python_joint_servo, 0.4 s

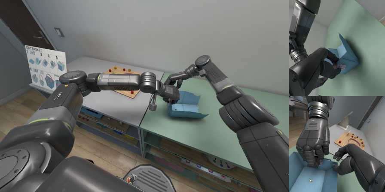R joints 84 -3 -63 23 112 -90 -65, 550 51 97, -32 15 -94, -7 98 19, 17, tips 15 31 124, 24 63 126, 6 63 125, -10 40 66, -21 39 60. L joints 82 41 -86 113 61 -46 1, 481 30 80, 36 -3 -93, -27 95 -14, 7, tips 14 -34 124, 24 -56 126, 6 -57 125, -10 -43 56, -22 -42 51. Torso joints 280. Base. Head 22 44. Camera 93 32 510, 63 27 -73, 37 -93 -2
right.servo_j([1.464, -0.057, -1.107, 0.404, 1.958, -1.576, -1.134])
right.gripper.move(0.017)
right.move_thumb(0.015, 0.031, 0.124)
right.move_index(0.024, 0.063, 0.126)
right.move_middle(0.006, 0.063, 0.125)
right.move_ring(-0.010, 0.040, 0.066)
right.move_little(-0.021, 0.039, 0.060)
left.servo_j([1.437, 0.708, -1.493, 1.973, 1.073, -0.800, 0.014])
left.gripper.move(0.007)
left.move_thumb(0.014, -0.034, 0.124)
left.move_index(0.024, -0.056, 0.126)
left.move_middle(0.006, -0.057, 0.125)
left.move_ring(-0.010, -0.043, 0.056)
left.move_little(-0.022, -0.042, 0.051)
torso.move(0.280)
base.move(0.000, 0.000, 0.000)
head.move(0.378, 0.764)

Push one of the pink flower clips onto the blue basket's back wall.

right.servo_j([1.429, 0.074, -1.185, 0.682, 2.032, -1.496, -1.011])
right.move_middle(0.006, 0.063, 0.126)
left.servo_j([1.445, 0.707, -1.520, 1.967, 1.073, -0.785, 0.021])
left.gripper.move(0.000)
left.move_thumb(0.017, -0.051, 0.118)
left.move_index(0.021, -0.045, 0.122)
left.move_middle(0.005, -0.050, 0.122)
torso.move(0.278)
